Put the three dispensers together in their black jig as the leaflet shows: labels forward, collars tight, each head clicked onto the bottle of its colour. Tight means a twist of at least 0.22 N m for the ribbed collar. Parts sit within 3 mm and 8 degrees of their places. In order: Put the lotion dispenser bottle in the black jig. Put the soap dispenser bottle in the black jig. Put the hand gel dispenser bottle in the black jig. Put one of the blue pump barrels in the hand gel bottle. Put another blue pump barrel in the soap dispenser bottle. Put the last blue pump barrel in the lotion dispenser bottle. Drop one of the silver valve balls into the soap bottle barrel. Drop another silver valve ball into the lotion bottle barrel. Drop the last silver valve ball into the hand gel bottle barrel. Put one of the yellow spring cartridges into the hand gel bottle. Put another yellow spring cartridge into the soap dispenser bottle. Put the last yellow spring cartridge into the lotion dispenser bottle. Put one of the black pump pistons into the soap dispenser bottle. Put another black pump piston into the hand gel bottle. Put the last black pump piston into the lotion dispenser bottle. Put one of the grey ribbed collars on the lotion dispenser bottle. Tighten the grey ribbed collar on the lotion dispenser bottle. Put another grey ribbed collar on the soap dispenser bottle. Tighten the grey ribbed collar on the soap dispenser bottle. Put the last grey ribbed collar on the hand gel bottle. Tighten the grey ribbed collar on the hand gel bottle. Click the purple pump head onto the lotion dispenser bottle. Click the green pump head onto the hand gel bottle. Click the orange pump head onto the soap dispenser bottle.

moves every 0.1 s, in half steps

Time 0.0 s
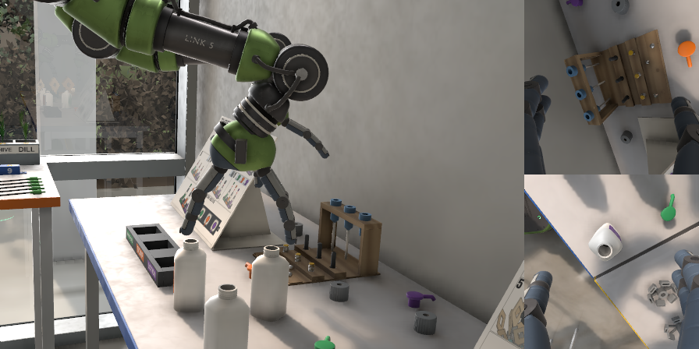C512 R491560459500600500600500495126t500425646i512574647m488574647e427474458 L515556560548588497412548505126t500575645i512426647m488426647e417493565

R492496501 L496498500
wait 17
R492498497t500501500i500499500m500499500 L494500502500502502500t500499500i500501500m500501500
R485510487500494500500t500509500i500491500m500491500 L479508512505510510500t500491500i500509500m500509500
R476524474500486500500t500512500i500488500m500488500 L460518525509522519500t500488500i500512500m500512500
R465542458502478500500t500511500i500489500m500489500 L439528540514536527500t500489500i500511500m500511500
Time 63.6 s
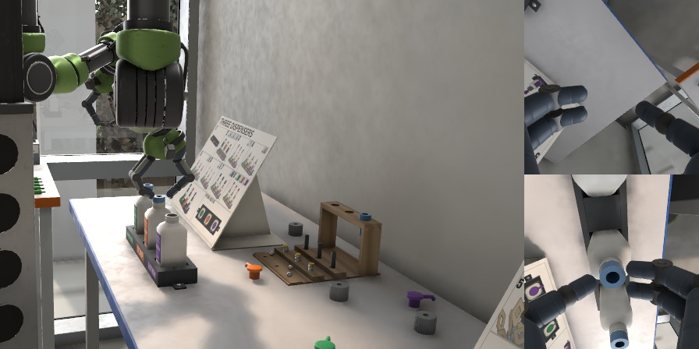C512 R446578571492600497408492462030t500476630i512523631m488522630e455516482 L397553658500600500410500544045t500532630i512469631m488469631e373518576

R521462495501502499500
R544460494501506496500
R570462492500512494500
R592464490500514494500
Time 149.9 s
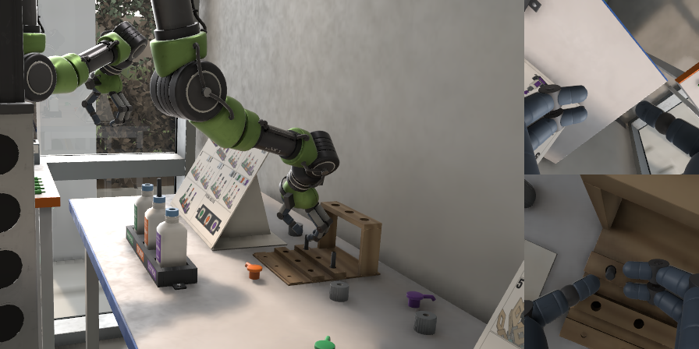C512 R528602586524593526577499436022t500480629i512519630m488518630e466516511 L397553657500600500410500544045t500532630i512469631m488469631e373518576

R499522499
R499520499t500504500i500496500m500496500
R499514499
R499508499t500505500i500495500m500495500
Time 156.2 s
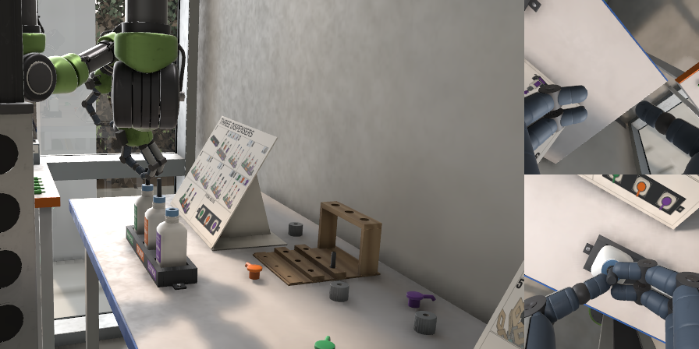C512 R435573596522594525581497442000t500491629i512510631m488506629e453517487 L397553658500600500410500544045t500532630i512469631m488469631e373518576

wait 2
R497498497t500502499i500496498
R497496497t500501500i500499499
Rt500499500i500501500m500501500
R500496497t500498500i500502500m500503500
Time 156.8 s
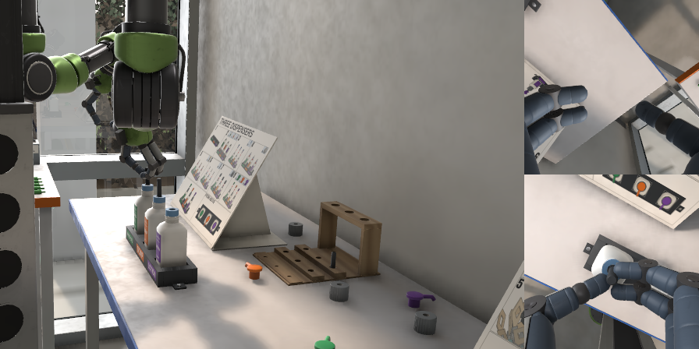C512 R434573596522594525581497442001t500490630i512511631m488506629e453517487 L397553658500600500410500544045t500532630i512469631m488469631e373518576

R500492497t500496500i500503500m500504500
R500484497t500496499i500504499m500505500
R499472499t500492500i500508500m500510501
R503460497499500501500i500506500m500509501
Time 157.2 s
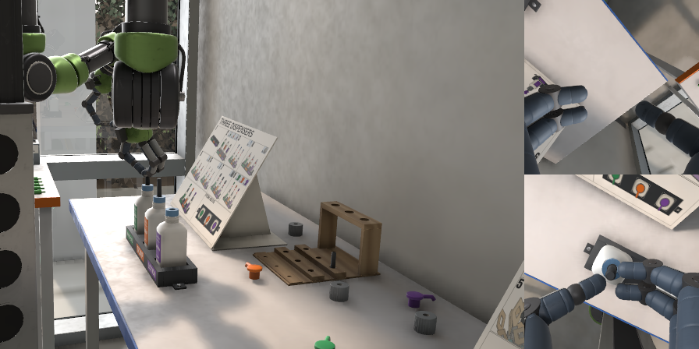C512 R434571596522594525581497442012t500485629i512516631m488512630e453517486 L397553658500600500410500544045t500532630i512469631m488469631e373518576

R518452489490500507500m500507501
R539450482484502515500i500501500
R565458471477504519500
R586468460474504522500
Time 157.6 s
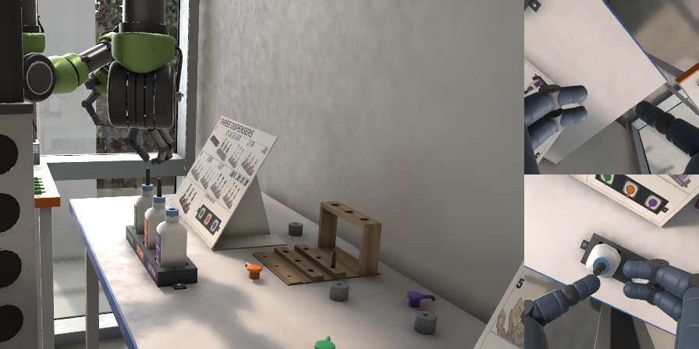C512 R440563593515597518581498441021t500480630i512519631m488518630e451517487 L397553658500600500410500544045t500532630i512469631m488469631e373518576

R604480453474504522500
R614492448477504519500
R623504445481502515500
R625514445483502512500
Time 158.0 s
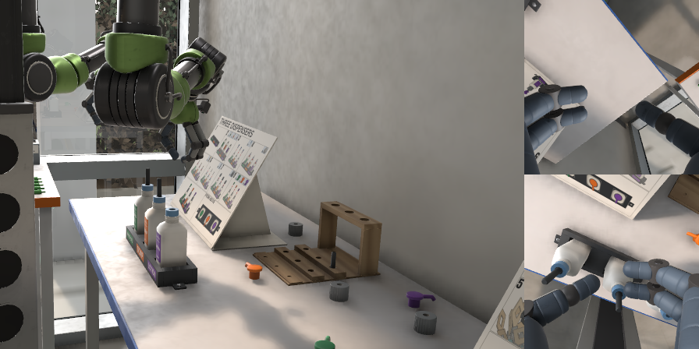C512 R458561585503600504580500440022t500480630i512519631m488519630e448517489 L397553658500600500410500544045t500532630i512469631m488469631e373518576

R625522445488500508500
R625528445492500506500
R626538448494498503500
R624544449
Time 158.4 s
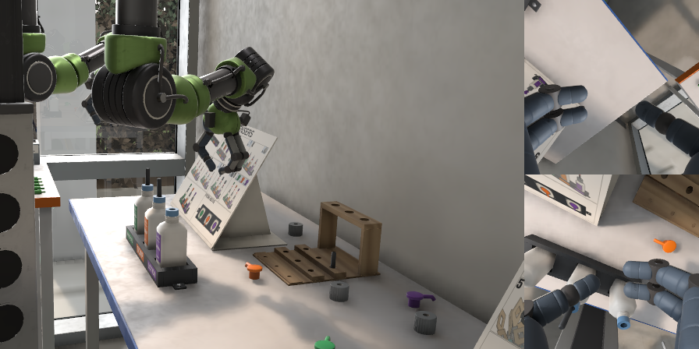C512 R480566576498600499580501440022t500480630i512519631m488519630e447518494 L397553658500600500410500544045t500532630i512469631m488469631e373518576

R621550452
R620554453500498497500
R620558456503496497500
R619562458505496494500
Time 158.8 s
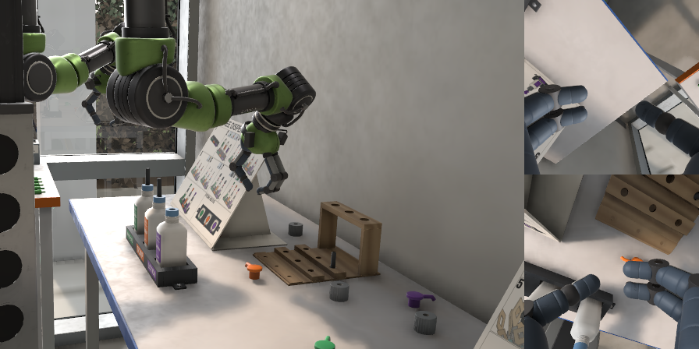C512 R500574568498600500581501441022t500480630i512519631m488519630e452518500 L397553657500600500410500544045t500532630i512469631m488469631e373518576

R617566459508494491500
R613568461512494490500
R611568464516494485500
R604568465521496484500
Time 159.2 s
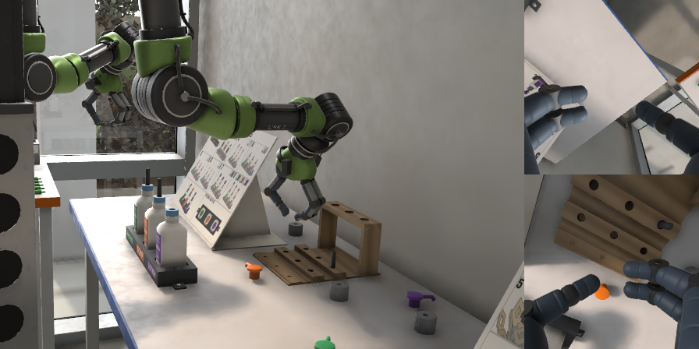C512 R520586562502600507583502444022t500480630i512519631m488519630e460517505 L397553657500600500410500544045t500532630i512469631m488469631e373518576

R595564468525496479500
R583560473527496476500
R569554479527496474500
R553544487525496477500
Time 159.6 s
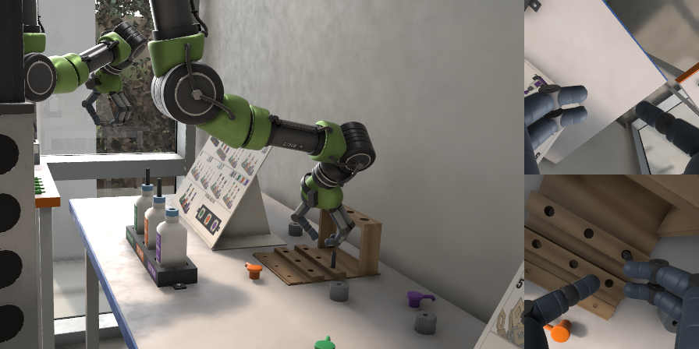C512 R536597558514597522584501446022t500480630i512519631m488519630e467516505 L397553657500600500410500544045t500532630i512469631m488469631e373518576

R534528493518498484500
R515514495
hold
hold
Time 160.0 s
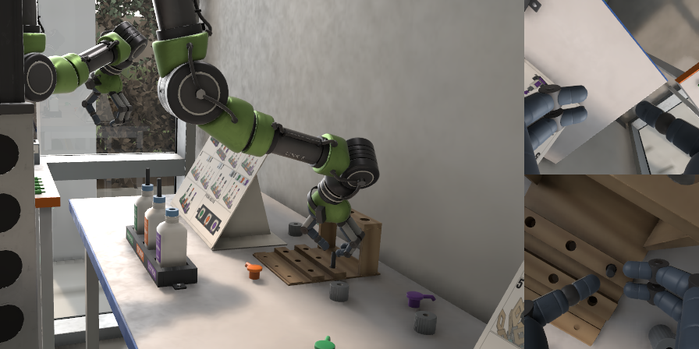C512 R540600558520593530585499447022t500480630i512519631m488519630e468516505 L397553657500600500410500544045t500532630i512469631m488469631e373518576

hold
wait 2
R499498501
hold
R499498501
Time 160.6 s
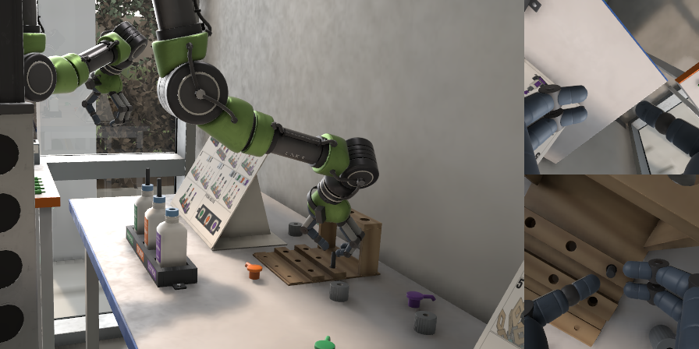C512 R540600558520593530585499447022t500480630i512519631m488519630e468516505 L397553657500600500410500544045t500532630i512469631m488469631e373518576

hold
hold
R499506501
R500512500
R500520500
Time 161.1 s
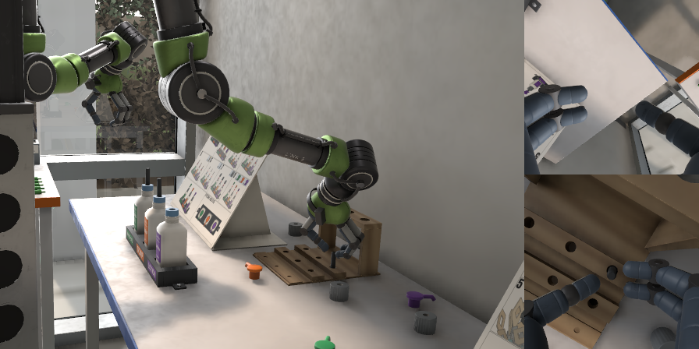C512 R540601558520593530585499447022t500480630i512519631m488519630e469516505 L397553657500600500410500544045t500532630i512469631m488469631e373518576

R500524500
R499524499
R499520499t500504500i500495500m500496500
R499514499t500505500m500495500
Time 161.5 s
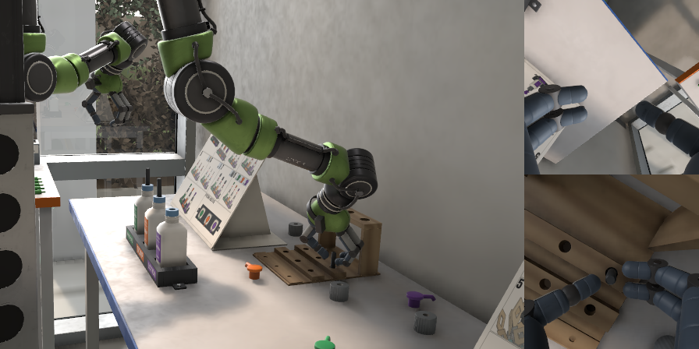C512 R540606558520593530585499447018t500482630i512517631m488517631e471515506 L397553657500600500410500544045t500532630i512469631m488469631e373518576

R499508499t500505500i500495500m500495500
Rt500505500i500495500m500495500
R499500499500500497500t500505500i500495500m500495500
Rt500505500i500495500m500495500
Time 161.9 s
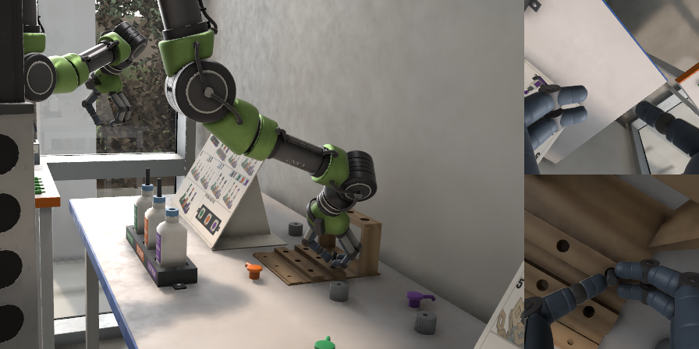C512 R540607558521593530585498447006t500488630i512511631m488511631e471515506 L397553657500600500410500544045t500532630i512469631m488469631e373518576

Rt500505500i500494500m500495500
R499498499500500500500t500500499i500499500m500495500
Rt500501499i500498499m500498500
Rt500503498i500497498m500500499
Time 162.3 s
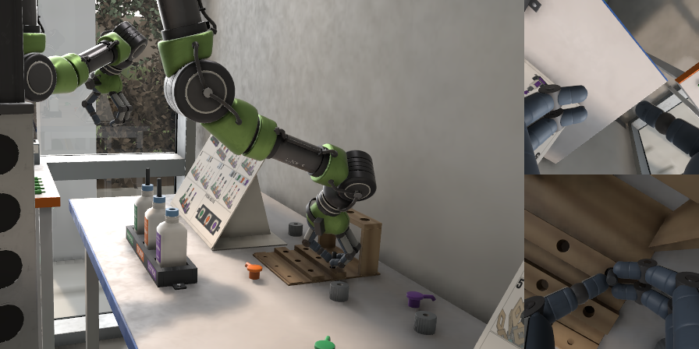C512 R540606558521593530585498447002t500489630i512510632m488507631e471515506 L397553657500600500410500544045t500532630i512469631m488469631e373518576

Rt500506497i500495497m500499498
hold
hold
R499494499
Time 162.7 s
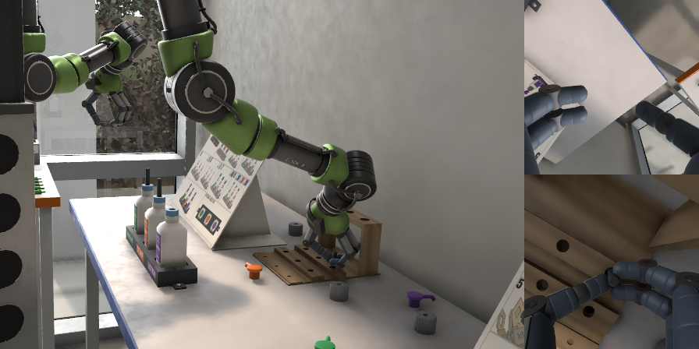C512 R540606558521593530585498447000t500491629i512510631m488506629e471515506 L397553657500600500410500544045t500532630i512469631m488469631e373518576

R499486499
R499474499
R496462499499500501500
R480452498490500507500
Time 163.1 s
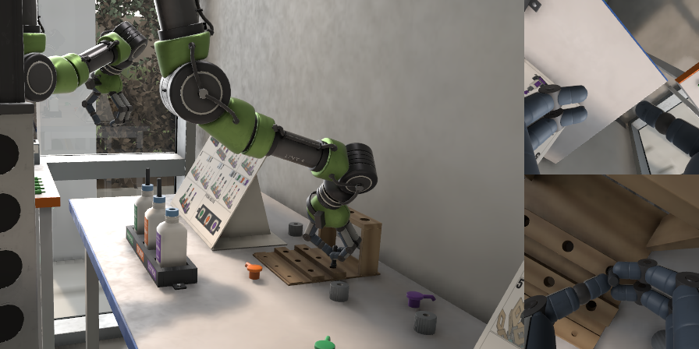C512 R540602558520594529585498447000t500491629i512510631m488506629e469516505 L397553657500600500410500544045t500532630i512469631m488469631e373518576

R463446496482500513500
R440444494474500519500
R422444490470502521500
R406442489471502519500
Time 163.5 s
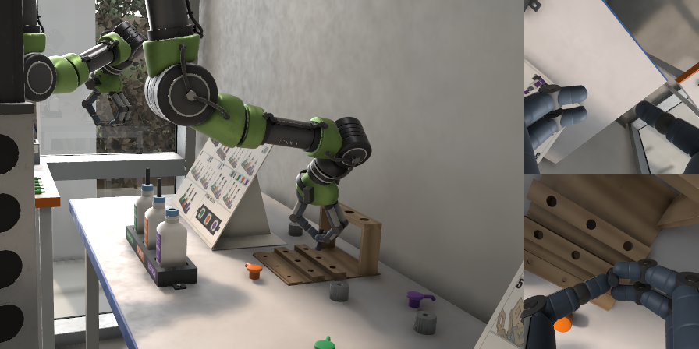C512 R530593557510598515584499446000t500491629i512510631m488506629e464517504 L397553657500600500410500544045t500532630i512469631m488469631e373518576

R393442485474502519500
R383440484478502515500
R378442482483502512500t500503499
R375444482488500508500
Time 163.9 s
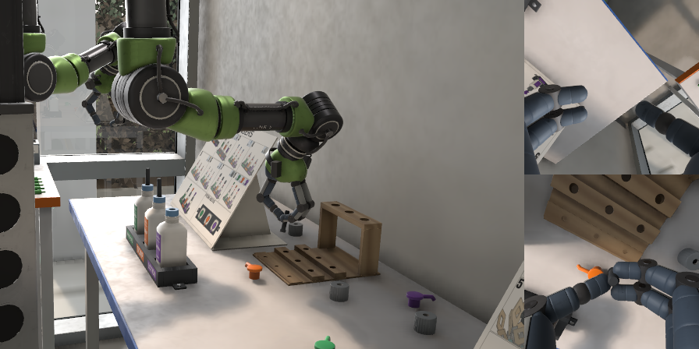C512 R510583554503600502584499445000t500491629i512510631m488506629e452518499 L397553657500600500410500544045t500532630i512469631m488469631e373518576

R372448482
R371450480497498500500
R369452479501498499500
R372454479505498494500
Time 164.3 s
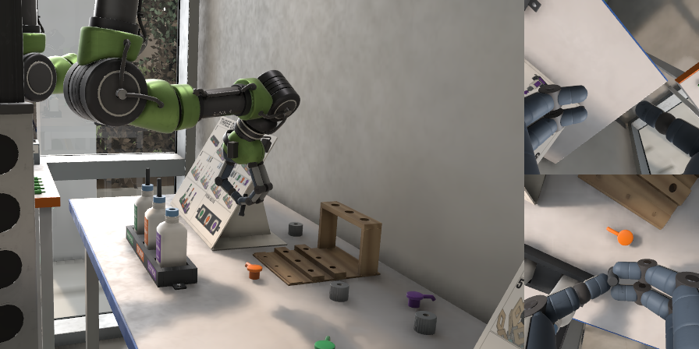C512 R488574551503600500584497446000t500491629i512510631m488506629e437516488 L397553657500600500410500544045t500532630i512469631m488469631e373518576

R375458479511496491500
R380464479517494488500
R388470480521494487500
R400478481525492485500
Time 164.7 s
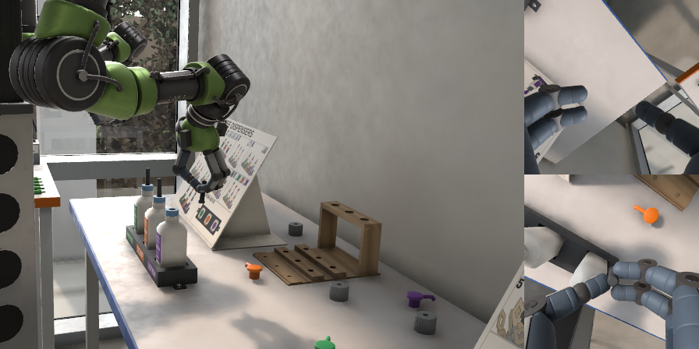C512 R470569548510599507585496448000t500491629i512510631m488506629e426509468 L397553657500600500410500544045t500532630i512469631m488469631e373518576

R412484480528492482500
R430494481529490481500
R446504485528490482500
R467514488519494488500
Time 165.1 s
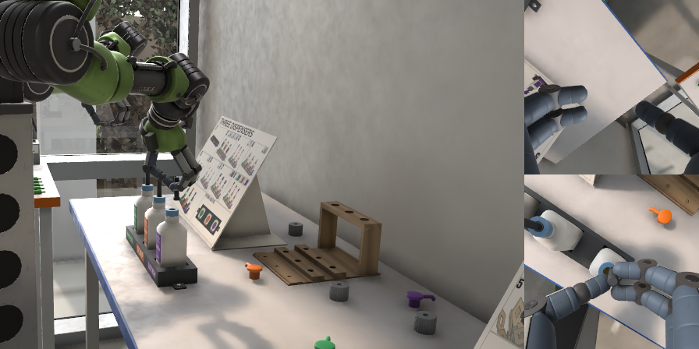C512 R458567546519595523588494452000t500491629i512510631m488506629e427499447 L397553657500600500410500544045t500532630i512469631m488469631e373518576

R484520493
hold
R497510500503500500500
hold
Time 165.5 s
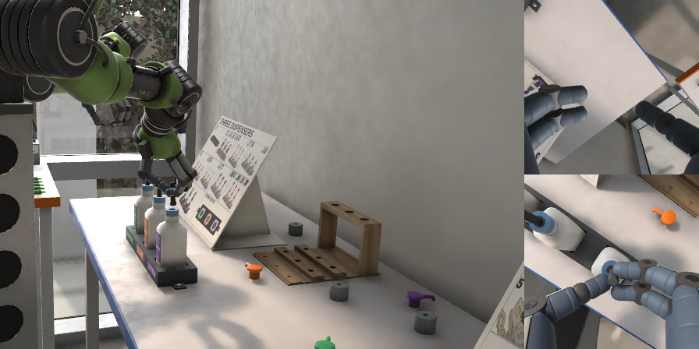C512 R456570545521594528588494452000t500491629i512510631m488506629e429497443 L397553657500600500410500544045t500532630i512469631m488469631e373518576

hold
hold
hold
hold
R501502499500498506500
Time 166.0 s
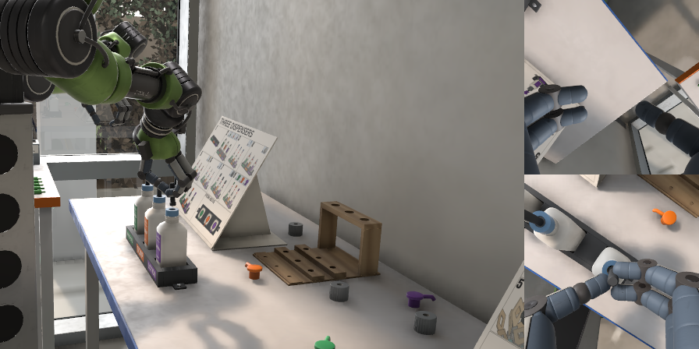C512 R456570545521593529588494453000t500491629i512510631m488506629e429497443 L397553657500600500410500544045t500532630i512469631m488469631e373518576

R501504499499498510500
R500506500499498510500
R499508501
R500508500
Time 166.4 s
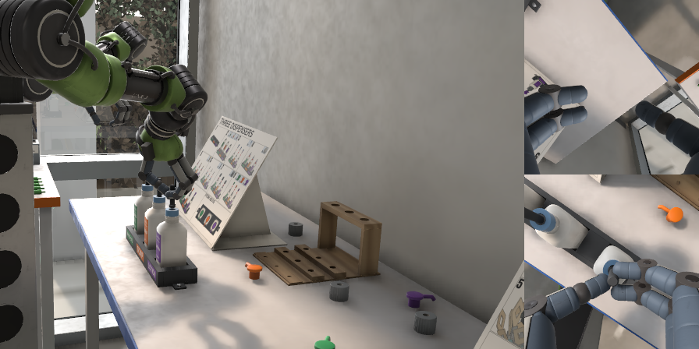C512 R456571545517594528589498454000t500491629i512510631m488506629e424498447 L397553657500600500410500544045t500532630i512469631m488469631e373518576

R500510500
R501508499
R500508500
R499506499
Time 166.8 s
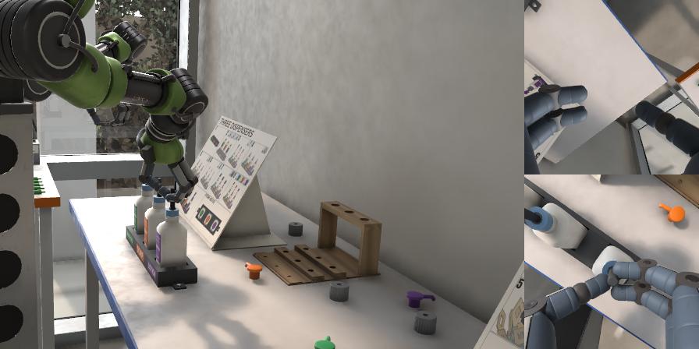C512 R456573545516594528589499454000t500491629i512510631m488506629e424498447 L397553657500600500410500544045t500532630i512469631m488469631e373518576

R499504499
hold
hold
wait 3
R501500499
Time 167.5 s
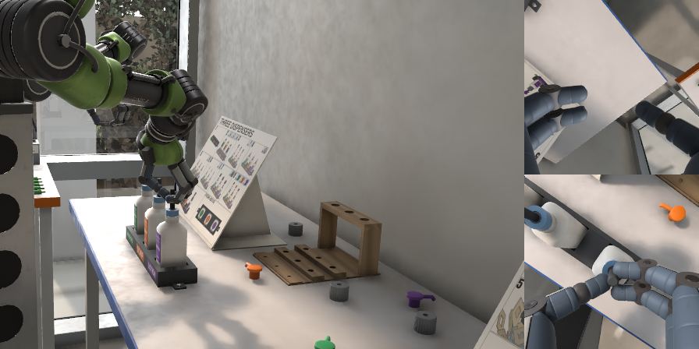C512 R456573545516594528589499454000t500491629i512510631m488506629e424498447 L397553657500600500410500544045t500532630i512469631m488469631e373518576

Ri500494496
hold
hold
hold
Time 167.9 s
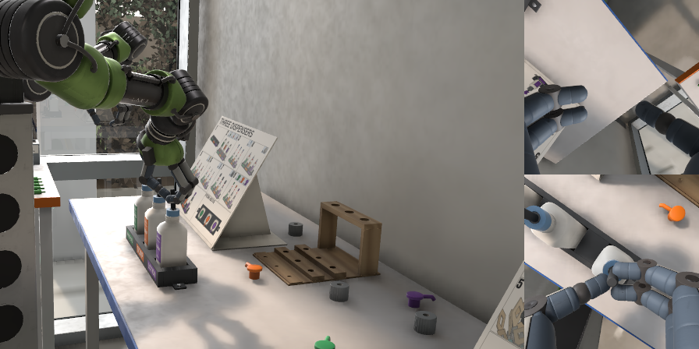C512 R456573545516594528589499454000t500491629i512510631m488506629e423498448 L397553657500600500410500544045t500532630i512469631m488469631e373518576

hold
R499498499t500502499i500496498
R499496499t500501499i500499499
Rt500499500i500501500m500501500
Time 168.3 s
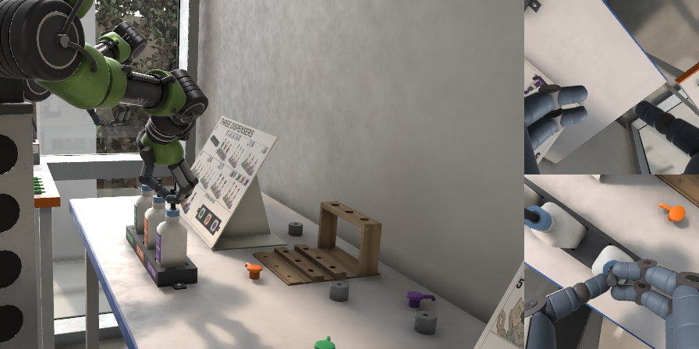C512 R456573545516594528589499454000t500491630i512510631m488506629e423498447 L397553657500600500410500544045t500532630i512469631m488469631e373518576

Rt500498500i500502500m500502500
R500494500t500497500i500503500m500504500
R500486500t500496500i500504500m500505500
R500472500t500491500i500508500m500510501
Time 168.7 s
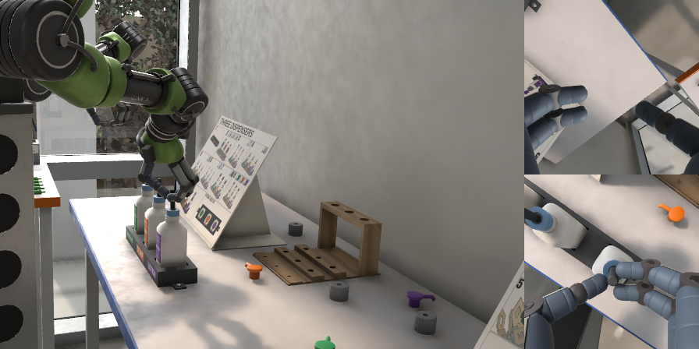C512 R456572545516595528589499454007t500487630i512513631m488509629e423498447 L397553657500600500410500544045t500532630i512469631m488469631e373518576

R503460500499502501500t500496500i500502500m500506502
R520454502490508507500t500490500i500509500m500512502
R543456504479518513500t500485500i500514500m500516501
R571466506469528518500
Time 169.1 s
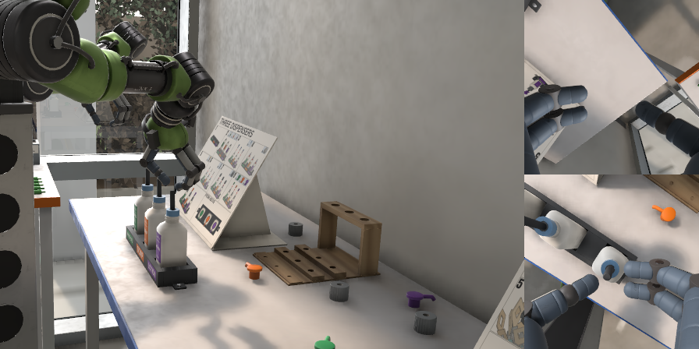C512 R459565545514596523587499450029t500476630i512523631m488522631e421500451 L397553657500600500410500544045t500532630i512469631m488469631e373518576

R593478502464534521500
R614490495464540521500m500504500
R627500487467546521500
R632508476475552518500
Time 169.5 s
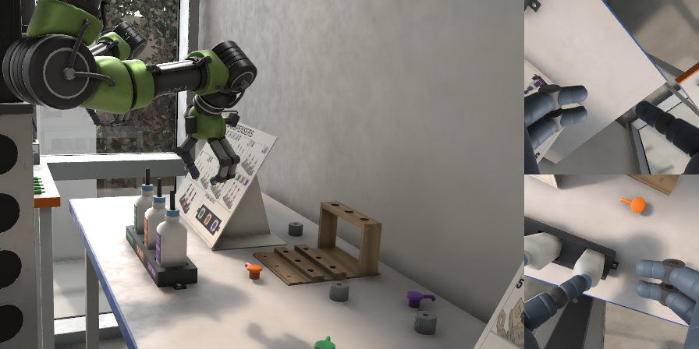C512 R473563545506600504576498435046t500468630i512531631m488530631e423510473 L397553657500600500410500544045t500532630i512469631m488469631e373518576

R633516466483556512500
R631524456490558507500
R627530449497560503500
R624536443500560500500
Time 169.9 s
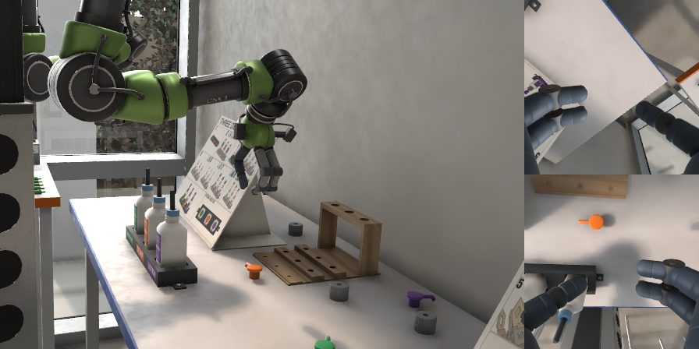C512 R498566538497600495548497412046t500467630i512531631m488531631e430515489 L397553657500600500410500544045t500532630i512469631m488469631e373518576

R620540439503560497500
R618546438503558494500
R615548435503556494500
R614552434503554494500
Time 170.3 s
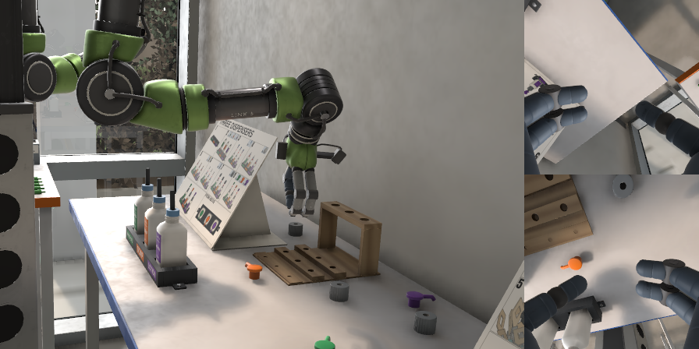C512 R518574528496600498515498401046t500467630i512531631m488531631e438517496 L397553657500600500410500544045t500532630i512469631m488469631e373518576

R611556434503552494500
R608558434500550494500
R608560434498548496500
R608562434498546496500
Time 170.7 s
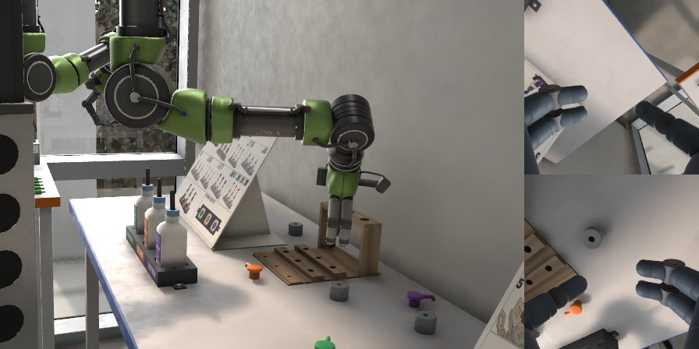C512 R537583518497600500486499401046t500467630i512531631m488531631e450518499 L397553657500600500410500544045t500532630i512469631m488469631e373518576

R607564435498544496500
R605564434497540497500
R604564436497538497500
R600562437496534499500
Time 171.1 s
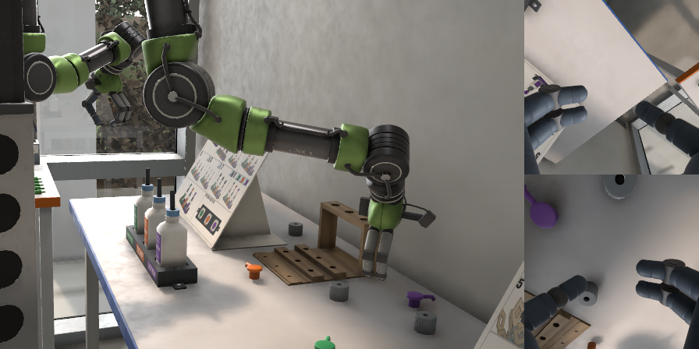C512 R553593508498600500465499406046t500467630i512531631m488531631e467517497 L397553657500600500410500544045t500532630i512469631m488469631e373518576

R593558442494530497500
R577550449493526499500
R562538460493520499500
R539522473
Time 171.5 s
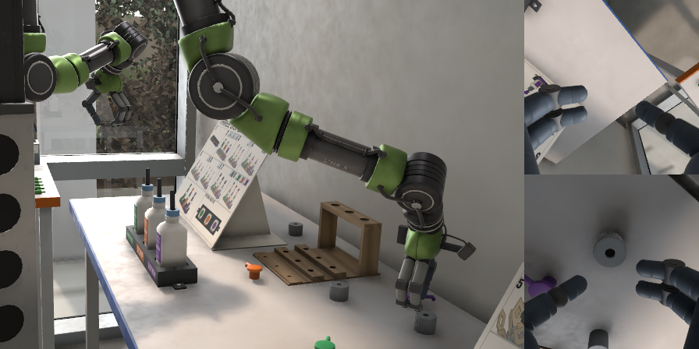C512 R569603498497600497449496414046t500467630i512531631m488531631e484512494 L397553657500600500410500544045t500532630i512469631m488469631e373518576

R518510487497506497500
hold
hold
hold
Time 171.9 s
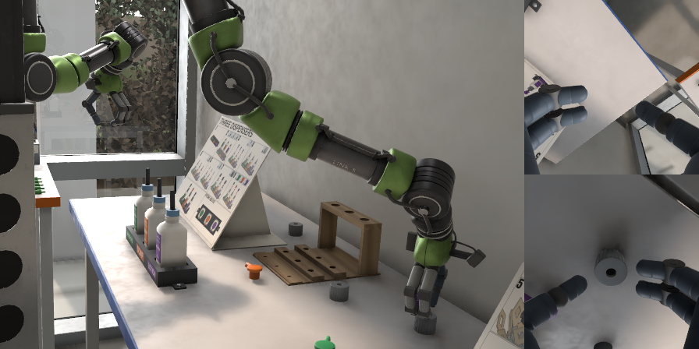C512 R572605496498600496445495416046t500467630i512531631m488531631e487510494 L397553657500600500410500544045t500532630i512469631m488469631e373518576

R497498500500500500500
R499502499
R500508500
R500516500
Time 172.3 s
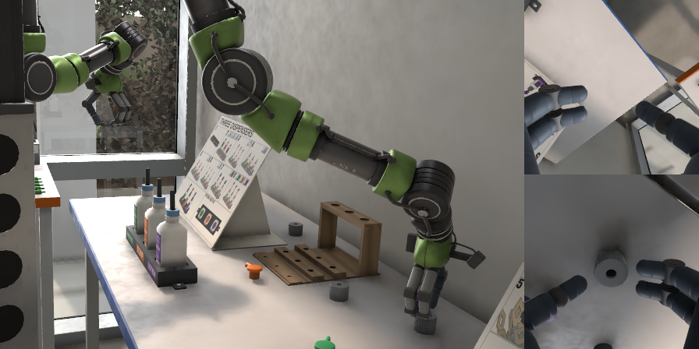C512 R573606496497600496445495416046t500467630i512531631m488531631e487510494 L397553657500600500410500544045t500532630i512469631m488469631e373518576

R500522500
R497526500
R499524499
R499518499t500504500i500495500m500495500
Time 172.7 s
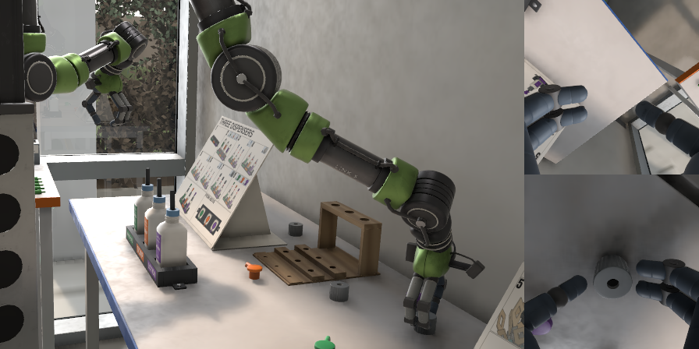C512 R573610496497600496445495416046t500468630i512531631m488531631e491509493 L397553657500600500410500544045t500532630i512469631m488469631e373518576

R497512500
Rt500505500i500495500m500495500
Rt500506500i500495500m500495500
Rt500506500i500495500m500495500
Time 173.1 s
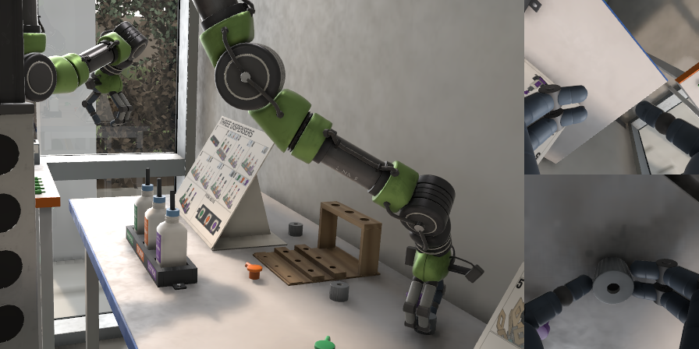C512 R573611496497600496445495416033t500474630i512525631m488524631e492508493 L397553657500600500410500544045t500532630i512469631m488469631e373518576

Rt500506500i500495500m500495500
Rt500503500i500494500m500495500
R499498499t500503498i500498499m500499499
Rt500507496i500496497m500496498
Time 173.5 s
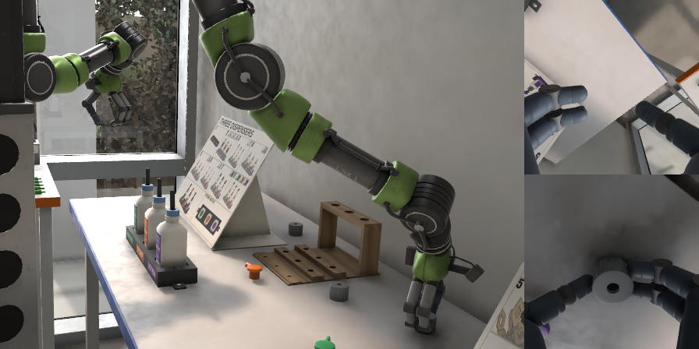C512 R573611496497600496445495416029t500476630i512522632m488522631e492508493 L397553657500600500410500544045t500532630i512469631m488469631e373518576

Rt500511494i500493496m500493497
Rt500511494i500492496m500492496
Ri500491497
hold
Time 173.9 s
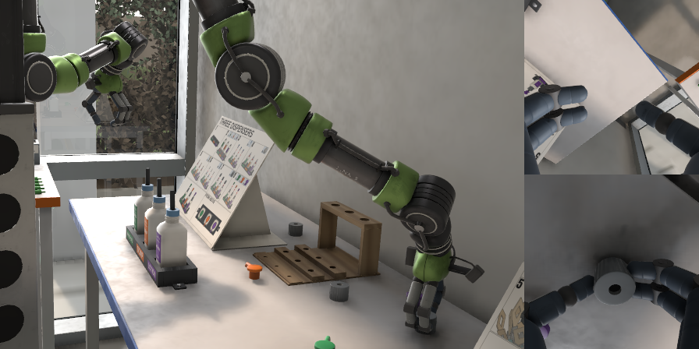C512 R573611496497600496445495416027t500478628i512523630m488522631e492508493 L397553657500600500410500544045t500532630i512469631m488469631e373518576

R496496502
Rt500509496m500491496
hold
hold
R499486499
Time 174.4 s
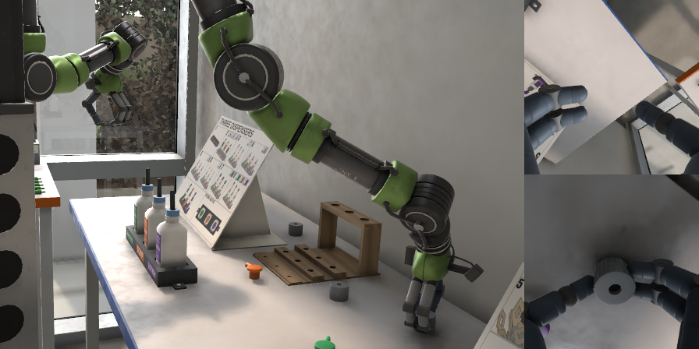C512 R572611496497600496445495416027t500478628i512522631m488522631e492508493 L397553657500600500410500544045t500532630i512469631m488469631e373518576

R497474500
R485464508501492499500
R468460517504484498500
R450456527504474498500
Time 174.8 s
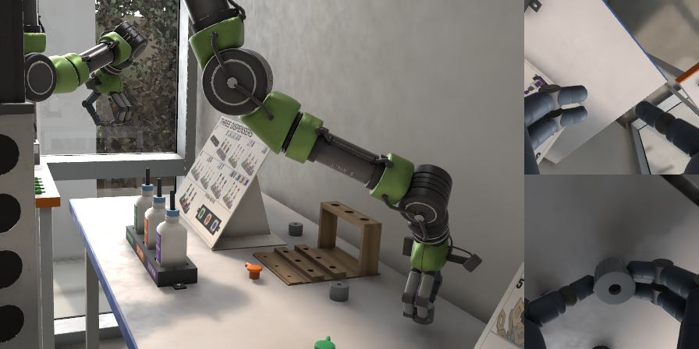C512 R572607497498600496447496415027t500478628i512522631m488522631e486511494 L397553657500600500410500544045t500532630i512469631m488469631e373518576

R435452535504468498500
R421450544504460498500
R410448550504456498500
R400448554503450500500
